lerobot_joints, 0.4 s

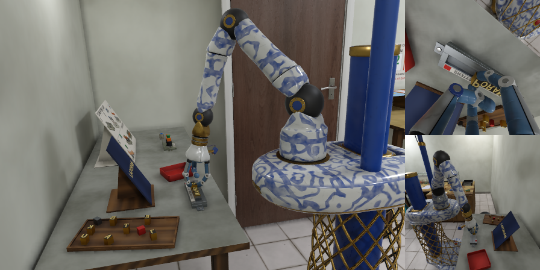R joints 51 38 14 129 -7 6 -126, 377 -213 45, 19 1 -98, -4 100 0, 27, tips 0 28 103, 16 9 147, -16 8 147. Torso joints 592. Base. Camera 536 836 523, -18 -95 -27, -98 20 -5
{"j1.pos": 51.0, "j2.pos": 38.2, "j3.pos": 13.7, "j4.pos": 129.1, "j5.pos": -7.2, "j6.pos": 5.6, "j7.pos": -126.0, "grip.pos": 19, "thumb_x.pos": 0.0, "thumb_y.pos": 28.5, "thumb_z.pos": 102.6, "index_x.pos": 15.6, "index_y.pos": 9.0, "index_z.pos": 146.6, "middle_x.pos": -16.5, "middle_y.pos": 8.5, "middle_z.pos": 146.9, "t1.pos": 592.0, "forward.pos": 0.0, "left.pos": 0.0, "turn_left.pos": 0.0}

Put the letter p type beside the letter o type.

{"j1.pos": 49.6, "j2.pos": 38.2, "j3.pos": 12.5, "j4.pos": 129.0, "j5.pos": -7.1, "j6.pos": 6.3, "j7.pos": -125.4, "grip.pos": 9, "thumb_x.pos": 0.0, "thumb_y.pos": 28.6, "thumb_z.pos": 101.9, "index_x.pos": 3.9, "index_y.pos": 8.1, "index_z.pos": 141.8, "middle_x.pos": -4.7, "middle_y.pos": 7.4, "middle_z.pos": 142.2, "t1.pos": 592.0, "forward.pos": 0.0, "left.pos": 0.0, "turn_left.pos": 0.0}
